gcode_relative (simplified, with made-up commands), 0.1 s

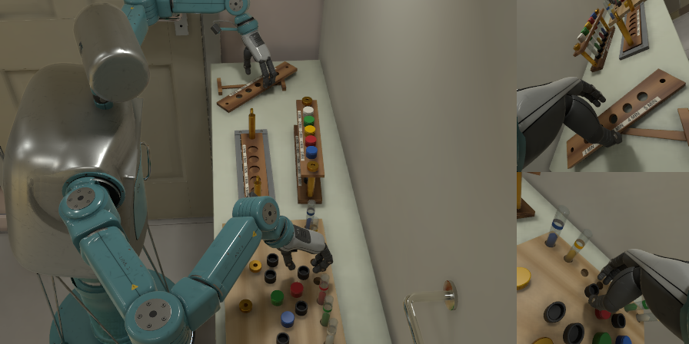R 527 -272 59, 0 0 -100, 100 -1 0, 35, tips 15 22 124, 21 71 125, 4 72 125. L 483 424 48, 0 0 -100, -61 80 0, 68, tips 15 -5 124, 21 -88 126, 5 -88 125. Base. Camera 367 -965 1066, 6 70 -72, 100 -8 0

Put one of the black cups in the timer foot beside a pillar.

T1 G91 G1 X0.5 Y0.3 Z-4.3 A0.0 B0.0 C0.0 S34.5
T1 M100 (thumb) -0.1 1.1 0.0
T1 M100 (index) 0.0 -1.0 0.0
T1 M100 (middle) 0.0 -1.5 0.0
T2 G91 G1 X0.0 Y0.0 Z0.0 A0.0 B0.0 C0.0 S67.4
